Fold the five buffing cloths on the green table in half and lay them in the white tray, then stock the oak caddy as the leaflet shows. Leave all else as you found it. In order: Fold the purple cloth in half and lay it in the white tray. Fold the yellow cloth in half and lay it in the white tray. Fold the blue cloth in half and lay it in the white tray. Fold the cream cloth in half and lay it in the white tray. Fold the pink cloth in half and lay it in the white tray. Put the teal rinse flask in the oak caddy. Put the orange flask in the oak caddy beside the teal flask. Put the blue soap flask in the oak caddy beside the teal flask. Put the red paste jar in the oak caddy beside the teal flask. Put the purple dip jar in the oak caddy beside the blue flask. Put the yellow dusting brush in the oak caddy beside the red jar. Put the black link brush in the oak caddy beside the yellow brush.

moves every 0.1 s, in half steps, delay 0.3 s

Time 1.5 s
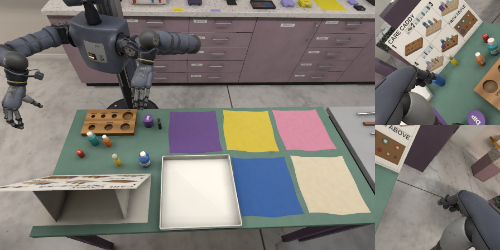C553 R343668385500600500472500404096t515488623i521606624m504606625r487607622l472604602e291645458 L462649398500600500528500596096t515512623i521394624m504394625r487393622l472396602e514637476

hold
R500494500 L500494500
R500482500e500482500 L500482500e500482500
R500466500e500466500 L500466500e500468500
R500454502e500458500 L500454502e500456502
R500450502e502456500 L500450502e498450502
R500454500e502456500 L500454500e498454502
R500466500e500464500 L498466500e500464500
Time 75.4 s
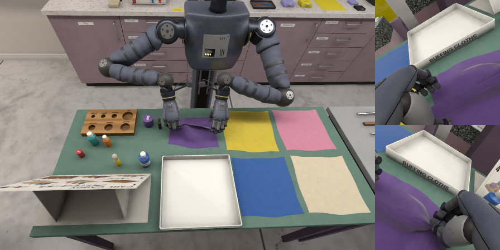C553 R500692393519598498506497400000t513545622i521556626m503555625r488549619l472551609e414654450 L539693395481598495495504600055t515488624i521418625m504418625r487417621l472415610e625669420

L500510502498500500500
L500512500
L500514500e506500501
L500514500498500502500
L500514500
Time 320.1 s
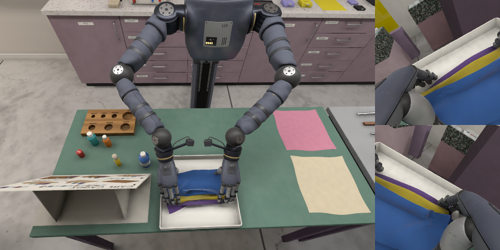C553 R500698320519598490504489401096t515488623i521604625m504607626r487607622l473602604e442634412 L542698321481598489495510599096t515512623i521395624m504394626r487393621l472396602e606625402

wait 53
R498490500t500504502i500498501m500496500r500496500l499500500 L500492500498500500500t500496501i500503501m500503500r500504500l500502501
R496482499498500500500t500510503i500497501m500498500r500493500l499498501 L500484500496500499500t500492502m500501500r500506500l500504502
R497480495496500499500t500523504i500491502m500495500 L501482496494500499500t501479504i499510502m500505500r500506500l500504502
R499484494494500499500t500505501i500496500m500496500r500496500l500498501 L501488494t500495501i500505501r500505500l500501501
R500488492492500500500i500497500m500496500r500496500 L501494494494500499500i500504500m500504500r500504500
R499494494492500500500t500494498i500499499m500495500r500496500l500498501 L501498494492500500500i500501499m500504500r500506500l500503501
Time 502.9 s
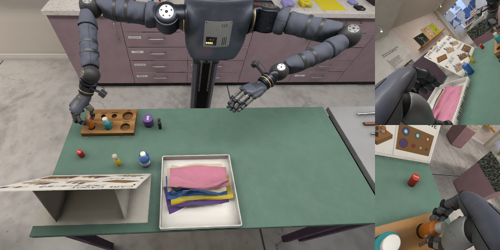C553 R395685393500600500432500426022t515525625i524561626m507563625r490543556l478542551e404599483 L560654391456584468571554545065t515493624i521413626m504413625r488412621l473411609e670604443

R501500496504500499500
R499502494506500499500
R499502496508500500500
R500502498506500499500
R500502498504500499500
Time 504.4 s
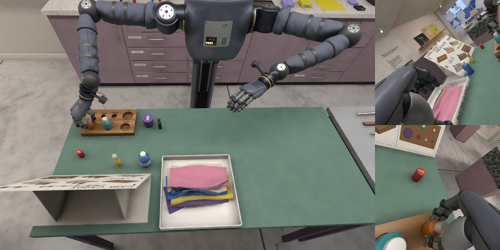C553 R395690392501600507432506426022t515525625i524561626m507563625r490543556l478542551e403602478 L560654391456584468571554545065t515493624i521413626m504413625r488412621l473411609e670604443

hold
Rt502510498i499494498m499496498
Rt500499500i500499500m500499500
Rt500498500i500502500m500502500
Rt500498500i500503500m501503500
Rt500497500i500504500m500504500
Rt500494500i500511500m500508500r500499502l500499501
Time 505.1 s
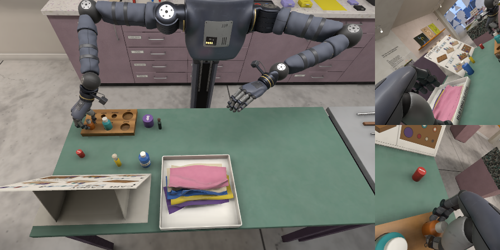C553 R395691392501600506432505426023t515524625i525562626m506564625r490543556l478542551e403603478 L560654391456584468571554545065t515493624i521413626m504413625r488412621l473411609e670604443

Ri499511500m500509500r500497503l501497503
Rt501497500m500507500r500498506l501498505
Rt501500500r500499504
Rl500500502
Rr500500502l500500502
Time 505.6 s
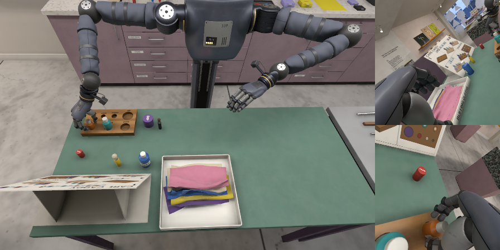C553 R395691392501600507432506426039t514518625i524572626m507572625r490541558l478540552e403603478 L560654391456584468571554545065t515493624i521413626m504413625r488412621l473411609e670604443

Rr500500502
Rr500500502
Rr500500502l500500502
Rr500500502
Rr500500502
Rl501500501
R500496500
R500490500
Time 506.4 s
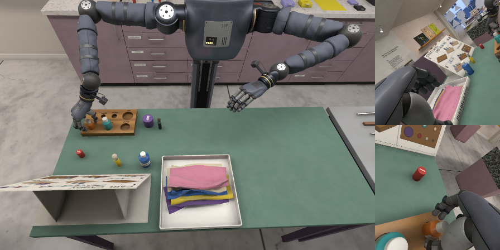C553 R395691392501600507432505426042t515518625i524575626m507576625r490540565l478539559e403603478 L560654391456584468571554545065t515493624i521413626m504413625r488412621l473411609e670604443

R500482500
R500470500
R502462500
R502458500
R500462500
R502468498500498500500
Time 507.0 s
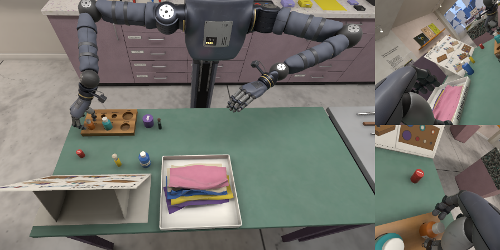C553 R395687392501600506432505426042t515518625i524575626m507576625r490540566l479539560e403602479 L560654391456584468571554545065t515493624i521413626m504413625r488412621l473411609e670604443

R508474493498492500500t500499500i500501500
R513476488498484500500
R520480484496476499500i500502500m500502500
R527480477494470501500t500499500
R530482474496468501500t500498500i500502500
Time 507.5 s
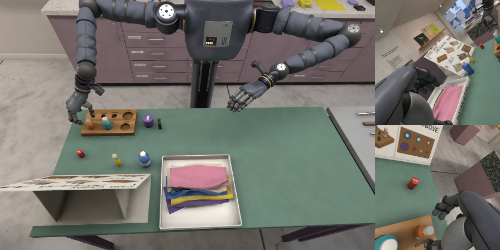C553 R395678391501600506434505425043t515518625i524575626m507576625r490540566l479539560e404599483 L560654391456584468571554545065t515493624i521413626m504413625r488412621l473411609e670604443

R532484474496466499500m499501500
R532488474496464499500t500498500i500502500m499502500
R532490474496464499500
R531492478496466499500t500498500m500502500
R529494482498470500500
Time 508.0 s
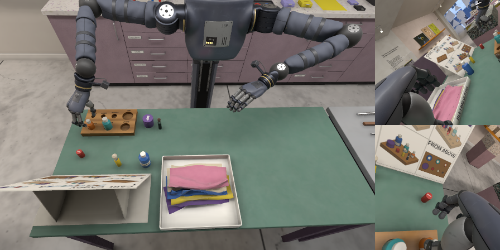C553 R403673385500600502458502409047t515516625i524578626m507578625r490540566l479539560e404599483 L560654391456584468571554545065t515493624i521413626m504413625r488412621l473411609e670604443

R527496481500472498500t500498500i500502500m500501500
R527496481500472498500
R527496481500472500500t500498500m500502500
R528496484500472500500
R528496484500472500500t500498500i500502500
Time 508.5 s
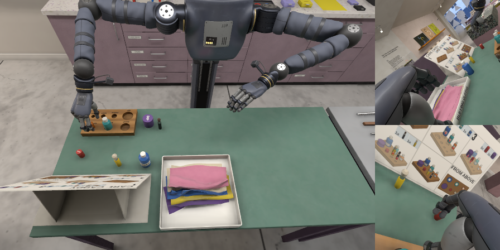C553 R411671379500600500488500401051t515514625i524580626m506580626r490540566l479539560e403601480 L560654391456584468571554545065t515493624i521413626m504413625r488412621l473411609e670604443

R528496484500472500500
R529496482500472500500m500501500
R526496483500472500500t500499500
R528498484500472500500t500498500i500501500m500502500
R528498484500472500500
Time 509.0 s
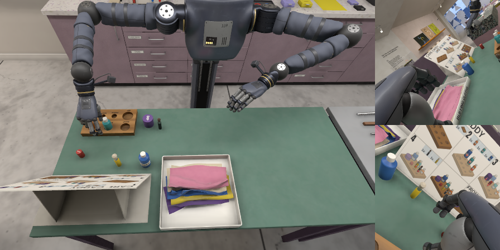C553 R419670374500600500515500401056t515511625i524582626m506582625r490540566l479539560e403604475 L560654391456584468571554545065t515493624i521413626m504413625r488412621l473411609e670604443

R528498484500472498500i500502500m500502500
R528498484500472498500
R528498486498472500500t500499500
R528498486498472500500
R528498486500472500500m500501500
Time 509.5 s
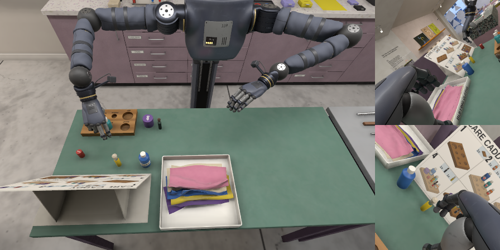C553 R426669370500600501541501409059t515510625i524584626m506584625r490540566l479539560e404608468 L560654391456584468571554545065t515493624i521413626m504413625r488412621l473411609e670604443

R528498484500472500500
R528500484500472500500e506506464
R528500486500472500500e510508465
R526498485500472500500e510510465
R527504488502472500500e512514464
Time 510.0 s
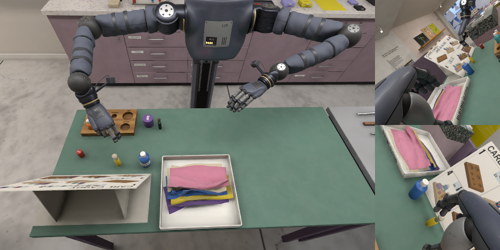C553 R434668365500600500564500423061t515509625i524585626m506585625r490540566l479539560e405612460 L560654391456584468571554545065t515493624i521413626m504413625r488412621l473411609e670604443

R528500486500472500500
R527502488500472500500
R528500486500472500500
R528500486500472500500
R528502486500472500500
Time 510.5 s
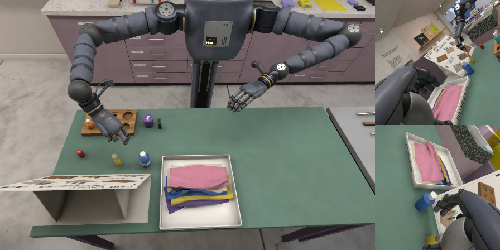C553 R442669361500600500582500443061t515509625i524585626m506585625r490540566l479539560e408615450 L560654391456584468571554545065t515493624i521413626m504413625r488412621l473411609e670604443

R528502486500472500500
R527502488500472500500
R525502487500474500500
R525502487500474500500
R525504487500472500500
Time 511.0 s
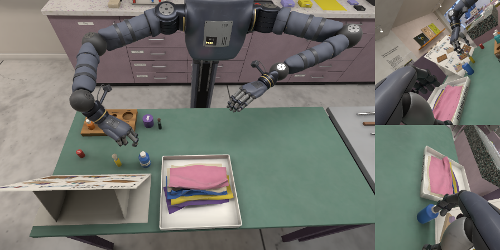C553 R449669357500600500594500467061t515509625i524585626m506585625r490540566l479539560e413619439 L560654391456584468571554545065t515493624i521413626m504413625r488412621l473411609e670604443

R525504487500472500500
R523504487500472500500
R523504489500472500500
R521504488500472500500
R519506488500472500500
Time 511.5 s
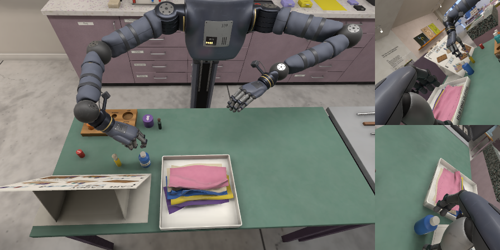C553 R456670354500600500600500493061t515509625i524585626m506585625r490540566l479539560e420621429 L560654391456584468571554545065t515493624i521413626m504413625r488412621l473411609e670604443

R519512490500472502500
R517516489500474502500
R514516491500476500500
R511514494500482500500
R507510497500488500500
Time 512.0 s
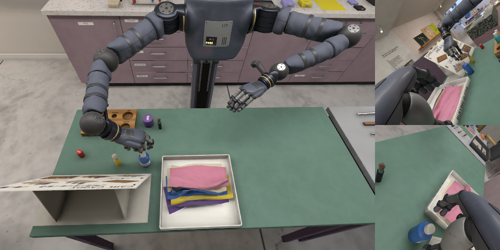C553 R462672351500600500598500520061t515509625i524585626m506585625r490540566l479539560e429623419 L560654391456584468571554545065t515493624i521413626m504413625r488412621l473411609e670604443

R502506498500494500500
hold
hold
hold
R498504500
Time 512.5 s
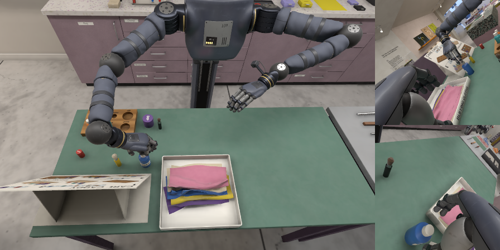C553 R464675349500600500594500534061t515509625i524585626m506585625r490540566l479539560e435624414 L560654391456584468571554545065t515493624i521413626m504413625r488412621l473411609e670604443

R498510498
R498522498e506502493
R497530497
R497532497
R500534500
R500534500
